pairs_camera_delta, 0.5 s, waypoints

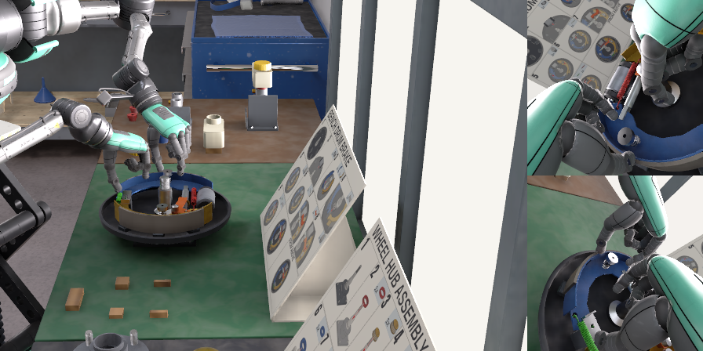R -276 8 1711, 10 87 48, 75 -38 54, 35, tips 14 12 125, 15 81 126, 6 43 74, -10 40 66, -22 39 60. L -205 -17 1788, 7 94 33, -79 -15 60, 29, tips 15 -17 125, 15 -77 125, 6 -44 74, -10 -40 66, -21 -39 60. Base. Camera 800, 2 -92 -39

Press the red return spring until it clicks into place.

R: position x=+37 y=+18 z=-69 rotation rx=+0.2 ry=+0.0 rz=-0.1 grip=-1 thumb thumb_x=+1 thumb_y=+0 thumb_z=+0 index index_x=+0 index_y=+0 index_z=+0 middle middle_x=+0 middle_y=+0 middle_z=+0 ring ring_x=+0 ring_y=+0 ring_z=+0 little little_x=+1 little_y=+0 little_z=-1 | L: position x=-2 y=+18 z=+8 rotation rx=-0.5 ry=-0.3 rz=-0.7 grip=+8 thumb thumb_x=+11 thumb_y=+9 thumb_z=+1 middle middle_x=+0 middle_y=+0 middle_z=+0 ring ring_x=+0 ring_y=+0 ring_z=+0 little little_x=+0 little_y=+0 little_z=+0 | base forward=+0 left=+0 turn_left=+0.0
